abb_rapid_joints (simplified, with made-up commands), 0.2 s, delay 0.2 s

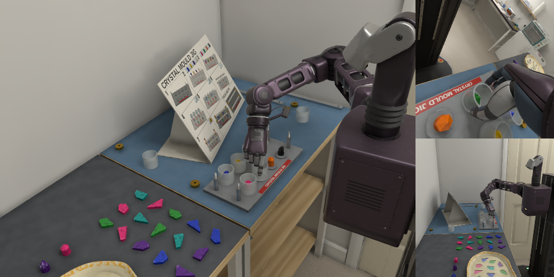R joints 93 62 -103 121 119 -60 -63, 350 -130 54, 0 0 -100, -35 93 0, 28, tips 13 11 104, 13 65 105, 5 37 53, -9 35 47, -18 35 42. Torso joints 613. Base. Camera -3 670 759, 45 -69 -57, -86 -51 -6
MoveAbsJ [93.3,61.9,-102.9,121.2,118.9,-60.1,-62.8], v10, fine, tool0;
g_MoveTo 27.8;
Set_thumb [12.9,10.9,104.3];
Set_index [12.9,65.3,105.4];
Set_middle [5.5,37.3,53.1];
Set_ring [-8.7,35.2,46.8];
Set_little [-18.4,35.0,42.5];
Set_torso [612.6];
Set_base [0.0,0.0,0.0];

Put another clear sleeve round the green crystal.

MoveAbsJ [92.4,61.7,-103.1,120.9,118.2,-59.4,-63.2], v20, fine, tool0;
g_MoveTo 12.8;
Set_thumb [13.6,20.6,103.5];
Set_index [13.7,55.8,104.3];
Set_middle [5.5,36.8,53.4];
Set_ring [-8.4,35.0,47.1];
Set_little [-18.1,34.9,42.4];
